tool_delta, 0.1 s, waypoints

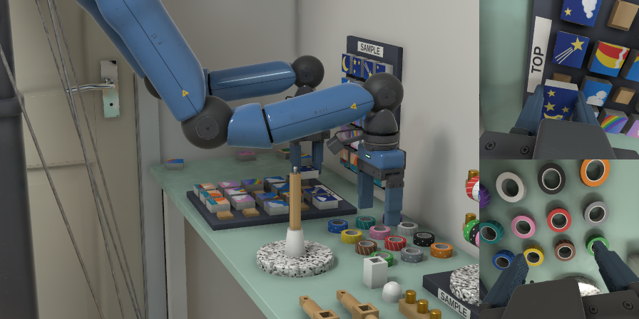R 254 491 1423, 0 100 0, 32 0 -95, 94. L 145 503 1750, 0 100 1, -95 0 -32, 41. Base. Camera 568, 0 26 96, 100 1 0

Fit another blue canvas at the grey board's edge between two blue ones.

R500499500 L504501502500501503490 B500500500
